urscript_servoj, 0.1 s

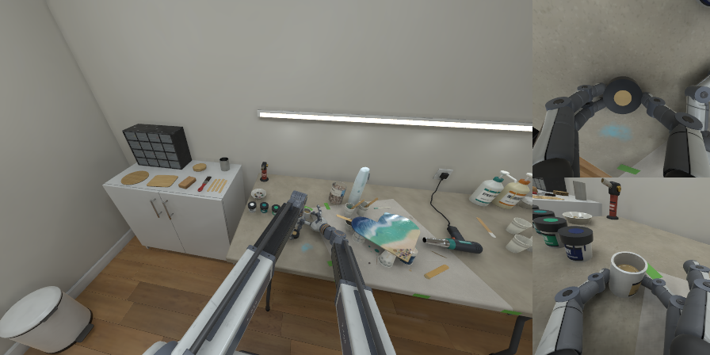R joints 5 67 204 94 -39 -29, 816 -85 24, 79 56 -26, 61 -77 19, 66, tips 0 -22 148, 12 88 139, -12 33 147. L joints -17 85 230 0 -84 158, 671 -22 22, 0 -1 -100, 77 -63 1, 45, tips 0 35 145, 12 -28 146, -12 -27 146. Torso joints 579. Camera 49 15 807, 81 15 -57, 18 -98 0
servoj([0.0911, 1.1747, 0.204, 1.6413, -0.6861, -0.5069]) # right
rq_move(122) # right
set_thumb([0.000, -0.022, 0.148]) # right
set_index([0.012, 0.088, 0.139]) # right
set_middle([-0.012, 0.033, 0.147]) # right
servoj([-0.2972, 1.4773, 0.230, 0.0067, -1.4695, 2.7506]) # left
rq_move(164) # left
set_thumb([0.000, 0.035, 0.145]) # left
set_index([0.012, -0.028, 0.146]) # left
set_middle([-0.012, -0.027, 0.146]) # left
set_torso([0.579])

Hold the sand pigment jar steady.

servoj([0.0779, 1.1566, 0.178, 1.6702, -0.6757, -0.5374]) # right
rq_move(152) # right
set_thumb([0.000, -0.009, 0.144]) # right
set_index([0.012, 0.089, 0.138]) # right
set_middle([-0.012, 0.012, 0.142]) # right
servoj([-0.2909, 1.5335, 0.219, 0.0340, -1.4841, 2.7340]) # left
rq_move(193) # left
set_thumb([0.000, 0.010, 0.138]) # left
set_index([0.012, -0.007, 0.140]) # left
set_middle([-0.012, -0.007, 0.140]) # left
